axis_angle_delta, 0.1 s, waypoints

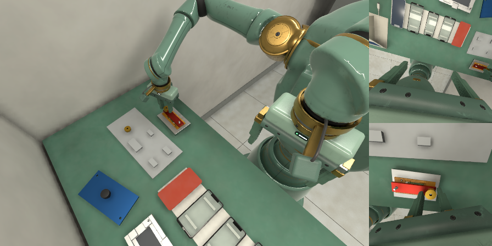R 360 -492 55, 0 0 -100, 29 -96 0, 32. L 409 -52 326, 0 0 -100, 0 -100 0, 110. Base. Camera 629 -62 657, -37 -44 -82, -72 69 -5

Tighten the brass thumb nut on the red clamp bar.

right position: -0.1 0.0 0.0; rotation: 0.00 0.00 1.00 55.7
left position: 0.0 0.0 0.0
base: 0.0 0.0 0.0
